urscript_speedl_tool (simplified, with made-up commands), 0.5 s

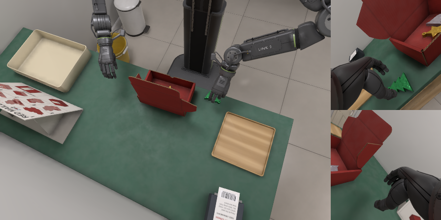R -299 726 467, 2 94 -34, 6 -34 -94, 52, tips 13 7 105, 18 72 105, 3 72 105, -10 72 102, -23 74 92. L 148 806 374, 0 100 0, 47 0 88, 49, tips 13 -9 105, 20 -69 106, 5 -70 106, -8 -34 56, -18 -33 50. Base. Camera 869, -9 93 35, 100 9 0

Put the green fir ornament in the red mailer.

right: speedl(in_tool([0.000, 0.000, 0.001, 0.00, 0.00, 0.00]), a=5)
right: rq_move(90)
right: set_thumb([0.000, 0.000, 0.000])
right: set_index([0.000, 0.000, 0.000])
right: set_middle([0.000, 0.000, 0.000])
right: set_ring([0.000, 0.000, 0.000])
right: set_little([0.000, 0.000, 0.000])
left: speedl(in_tool([-0.001, 0.000, 0.063, 0.00, 0.00, 0.00]), a=5)
left: rq_move(101)
left: set_thumb([0.000, 0.000, 0.000])
left: set_index([0.000, 0.000, 0.000])
left: set_middle([0.000, 0.000, 0.000])
left: set_ring([0.000, 0.000, 0.000])
left: set_little([0.000, 0.000, 0.000])
set_base([0.000, 0.000, 0.000])
